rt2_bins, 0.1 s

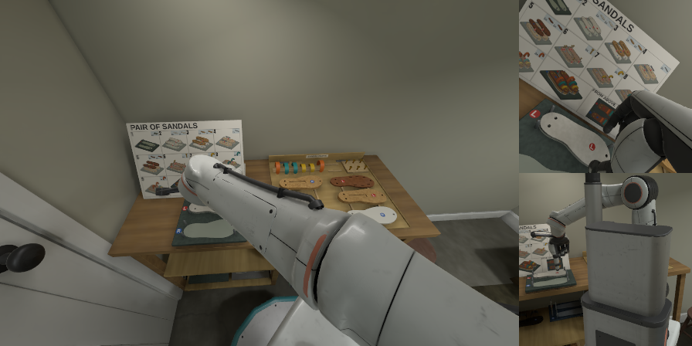R 176 559 881, 1 1 -100, 71 70 1, 36, tips 22 27 177, 22 106 178, 9 62 102, -14 57 90, -31 57 81. Base. Head 43 46. Camera -1 213 1395, 51 47 -72, 68 -73 0

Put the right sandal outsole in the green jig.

0 140 114 128 128 128 128 188 128 128 128 128 128 128 128 128 128 128 128 130 128 128 128 128 128 128 128 128
